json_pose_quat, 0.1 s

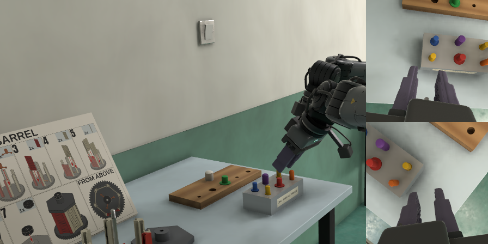R 310 -150 125, 38 14 -92, 33 -94 -1, 23. L 337 76 142, 53 -34 -78, -53 -85 1, 27. Base. Camera 289 1142 490, 26 -94 -21, -97 -25 -7
{"right": {"position": [0.310, -0.150, 0.125], "rotation": [0.037, -0.965, -0.164, -0.201], "gripper": 0.023}, "left": {"position": [0.337, 0.076, 0.142], "rotation": [0.096, 0.908, -0.258, 0.317], "gripper": 0.027}, "base": [0.000, 0.000, 0.000]}

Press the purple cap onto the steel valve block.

{"left": {"position": [0.322, 0.092, 0.146], "rotation": [0.088, 0.915, -0.291, 0.267]}}
